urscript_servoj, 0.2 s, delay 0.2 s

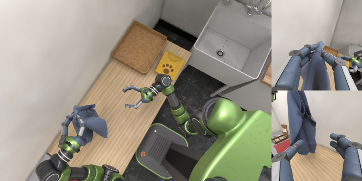R joints 27 -10 132 95 -105 35, 467 -155 390, 78 62 -9, 62 -79 0, 71, tips 0 -45 146, 12 44 147, -12 44 147. L joints 9 37 113 102 -106 67, 587 63 600, 50 -85 -17, -86 -51 0, 0, tips 0 8 145, 12 -6 147, -12 -6 146. Torso joints 698. Base. Camera 319 -15 1373, 12 -20 -97, -86 -51 0
servoj([0.4656, -0.1798, 2.2963, 1.6523, -1.8261, 0.6029]) # right
rq_move(111) # right
set_thumb([0.000, -0.045, 0.146]) # right
set_index([0.012, 0.044, 0.147]) # right
set_middle([-0.012, 0.044, 0.147]) # right
servoj([0.1492, 0.6433, 1.9760, 1.7882, -1.8476, 1.1688]) # left
rq_move(255) # left
set_thumb([0.000, 0.008, 0.145]) # left
set_index([0.012, -0.006, 0.147]) # left
set_middle([-0.012, -0.006, 0.146]) # left
set_torso([0.698])
set_base([0.000, 0.000, 0.0000])

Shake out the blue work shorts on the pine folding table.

servoj([0.4666, -0.1802, 2.2968, 1.6521, -1.8268, 0.6027]) # right
rq_move(112) # right
servoj([0.1491, 0.6430, 1.9788, 1.7884, -1.8477, 1.1720]) # left
set_thumb([0.000, -0.022, 0.126]) # left
set_index([0.012, 0.018, 0.133]) # left
set_middle([-0.012, 0.017, 0.133]) # left
set_base([0.000, 0.000, 0.0003])
